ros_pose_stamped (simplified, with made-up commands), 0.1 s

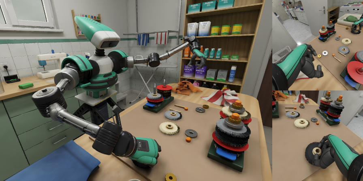R 572 -377 25, -24 34 -91, 82 57 0, 14, tips 17 26 106, 17 66 107, 6 43 71, -10 40 63, -21 39 56. L 645 222 230, -23 -36 -91, -83 55 -1, 24, tips 16 -20 107, 16 -74 108, 6 -43 74, -10 -40 66, -21 -39 60. Base. Camera 734 -709 413, -46 82 -35, 88 48 -3
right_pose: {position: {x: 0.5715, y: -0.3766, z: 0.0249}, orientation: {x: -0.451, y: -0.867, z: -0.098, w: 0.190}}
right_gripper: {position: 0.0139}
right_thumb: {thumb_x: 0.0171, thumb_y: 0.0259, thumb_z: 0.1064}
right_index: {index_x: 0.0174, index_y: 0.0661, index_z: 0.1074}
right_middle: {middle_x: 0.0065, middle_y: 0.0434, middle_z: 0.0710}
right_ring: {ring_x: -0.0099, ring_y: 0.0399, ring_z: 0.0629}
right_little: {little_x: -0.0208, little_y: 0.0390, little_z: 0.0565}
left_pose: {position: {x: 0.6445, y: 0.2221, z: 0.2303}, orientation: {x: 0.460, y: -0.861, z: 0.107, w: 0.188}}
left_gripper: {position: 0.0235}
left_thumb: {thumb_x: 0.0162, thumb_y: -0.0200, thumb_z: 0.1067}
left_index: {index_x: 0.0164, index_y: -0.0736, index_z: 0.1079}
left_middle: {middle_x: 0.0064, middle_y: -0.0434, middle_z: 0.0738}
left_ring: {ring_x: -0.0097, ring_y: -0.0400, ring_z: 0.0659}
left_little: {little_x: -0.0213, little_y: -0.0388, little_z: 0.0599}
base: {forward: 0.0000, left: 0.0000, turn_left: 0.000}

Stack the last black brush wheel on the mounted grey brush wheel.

right_pose: {position: {x: 0.5697, y: -0.3706, z: 0.0475}, orientation: {x: -0.451, y: -0.867, z: -0.099, w: 0.189}}
right_gripper: {position: 0.0000}
right_thumb: {thumb_x: 0.0171, thumb_y: 0.0309, thumb_z: 0.1044}
right_index: {index_x: 0.0184, index_y: 0.0601, index_z: 0.1054}
right_middle: {middle_x: 0.0065, middle_y: 0.0435, middle_z: 0.0686}
right_ring: {ring_x: -0.0099, ring_y: 0.0400, ring_z: 0.0606}
right_little: {little_x: -0.0199, little_y: 0.0389, little_z: 0.0542}
left_pose: {position: {x: 0.6445, y: 0.2223, z: 0.2304}, orientation: {x: 0.460, y: -0.861, z: 0.107, w: 0.188}}
left_gripper: {position: 0.0238}
left_thumb: {thumb_x: 0.0167, thumb_y: -0.0197, thumb_z: 0.1067}
left_index: {index_x: 0.0162, index_y: -0.0737, index_z: 0.1079}
left_middle: {middle_x: 0.0064, middle_y: -0.0433, middle_z: 0.0739}
left_ring: {ring_x: -0.0097, ring_y: -0.0400, ring_z: 0.0660}
left_little: {little_x: -0.0211, little_y: -0.0389, little_z: 0.0600}
base: {forward: 0.0002, left: 0.0001, turn_left: 0.000}
